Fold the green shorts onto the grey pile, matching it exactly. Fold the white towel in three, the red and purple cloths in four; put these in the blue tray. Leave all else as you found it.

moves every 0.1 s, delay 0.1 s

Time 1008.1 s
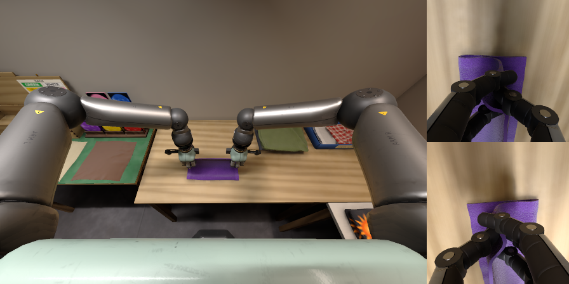C552 R527659343500600507499507400000t500493645i523487640m500509649r477495643e589554317 L470659343501600507500493600000t500503643i523512640m500488650r477505643e408552317 E500552

R500496495500500500500 L500496495500500500500
R500493493 L499493493499500500500
R500492492499500500500 L499492492
R500492492 L499493492
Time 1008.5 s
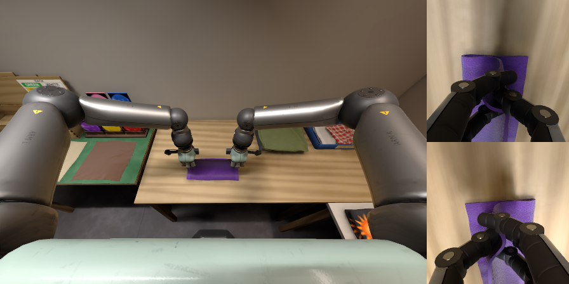C552 R527658341500600506499506400000t500493645i523487640m500509649r477495643e590553317 L469657341501600507500493600000t500503643i523512640m500488650r477505643e407551317 E500552

R500492492499500500500 L499493491499500500500
R500492492 L499492491
R500492492499500500500 L499492492499499501500
R500492492 L499492492499499501500
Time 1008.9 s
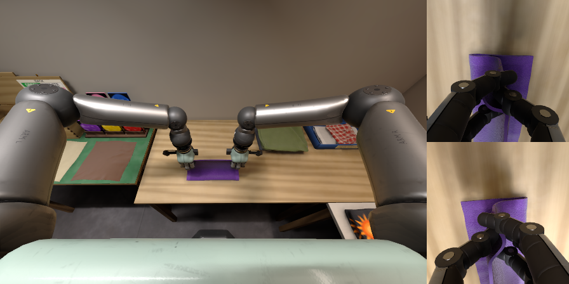C552 R527654338500600505500505400000t500493645i523487640m500509649r477495643e591551317 L469654338501600506500494600000t500503643i523512640m500487650r477505643e406550316 E500552

R500493492499500500500 L499492492499500500500
R500493491 L499492492499500500500
R500492492499500500500 L499493492498500500500
R500492492 L499493491
